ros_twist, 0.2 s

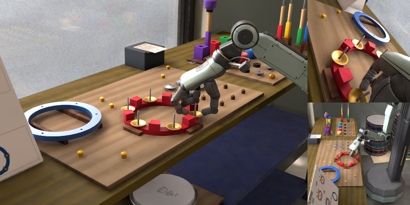R 462 228 808, 0 0 -100, 81 59 0, 20, tips 23 29 129, 23 83 130, 8 54 78, -13 51 70. Camera -97 1175 1320, 55 -74 -40, -80 -60 1

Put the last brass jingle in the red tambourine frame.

twist: {linear: {x: 0.001, y: 0.000, z: -0.006}, angular: {x: 0.00, y: 0.00, z: 0.00}}
gripper: {position: 0.019}
thumb: {thumb_x: 0.005, thumb_y: -0.010, thumb_z: 0.006}
index: {index_x: -0.002, index_y: 0.016, index_z: 0.004}
middle: {middle_x: 0.000, middle_y: 0.000, middle_z: 0.000}
ring: {ring_x: 0.000, ring_y: 0.000, ring_z: 0.000}
